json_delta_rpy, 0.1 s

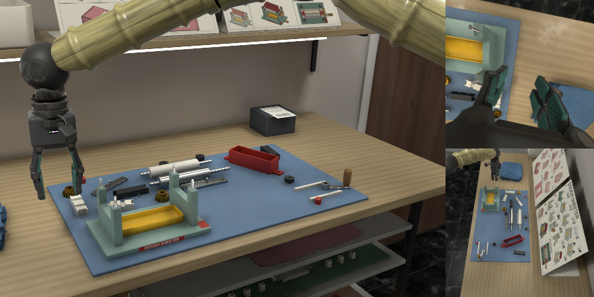R 885 -617 139, 0 0 -100, 98 20 0, 55. Base. Camera 748 290 562, -19 -91 -37, -98 19 3

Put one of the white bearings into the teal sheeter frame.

{"arm": {"position": {"x": 0.1, "y": -23.5, "z": -2.3}, "rotation": {"roll": 0.0, "pitch": 0.2, "yaw": 0.8}}}
